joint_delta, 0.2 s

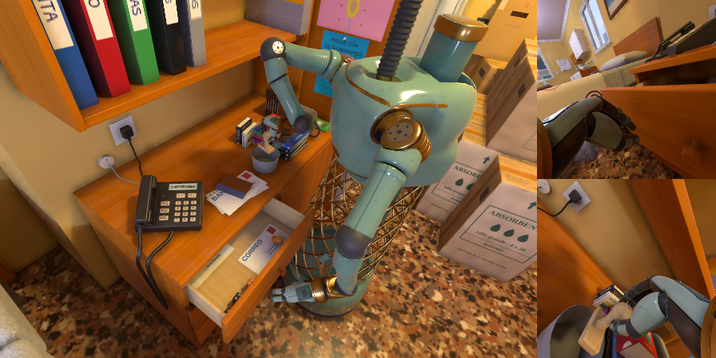R joints 109 0 38 133 83 97 5, 289 -205 312, 7 -39 -92, 49 -79 37, 24, tips 13 19 105, 18 56 106, 3 56 105. L joints 47 35 19 71 -46 78 28, 315 261 87, 41 -41 -82, -90 -32 -29, 5, tips 13 -30 105, 18 -48 106, 4 -49 106. Torso joints 523. Camera 457 605 874, -17 -71 -68, -98 16 7

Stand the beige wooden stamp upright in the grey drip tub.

R479493486488486496510485t501515497i499490497m500495498 L500500500500500500500499t500500500i500500500m500500500
